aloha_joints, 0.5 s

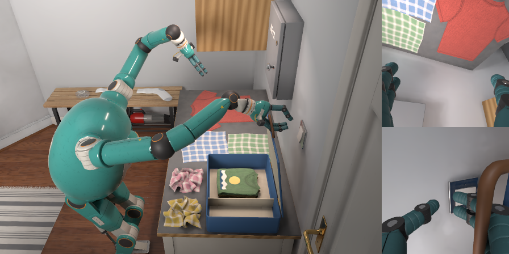R joints 125 47 -75 57 58 -56 -133, 818 -152 430, 91 1 -42, -42 0 -91, 19, tips 0 -17 145, 12 18 146, -12 19 146. L joints 143 101 -80 112 -85 101 150, 464 381 402, 49 19 -85, -35 94 1, 126, tips 0 75 145, 12 -74 147, -12 -74 147. Torso joints 420. Base. Camera 553 -1212 1187, -7 80 -59, 100 6 -4
[2.488, 1.755, -1.395, 1.947, -1.486, 1.771, 2.612, 1.00, 0.000, 0.075, 0.145, 0.012, -0.074, 0.147, -0.012, -0.074, 0.147, 2.187, 0.827, -1.300, 0.998, 1.018, -0.973, -2.314, 0.15, 0.000, -0.017, 0.145, 0.012, 0.018, 0.146, -0.012, 0.019, 0.146, 0.420, 0.000, 0.000, 0.000]

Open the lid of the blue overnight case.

[2.487, 1.754, -1.396, 1.946, -1.487, 1.770, 2.612, 1.00, 0.000, 0.075, 0.145, 0.012, -0.074, 0.147, -0.012, -0.074, 0.147, 2.180, 0.862, -1.303, 1.080, 0.997, -0.997, -2.264, 0.14, 0.000, -0.017, 0.145, 0.012, 0.018, 0.148, -0.012, 0.017, 0.147, 0.420, 0.000, 0.000, 0.000]
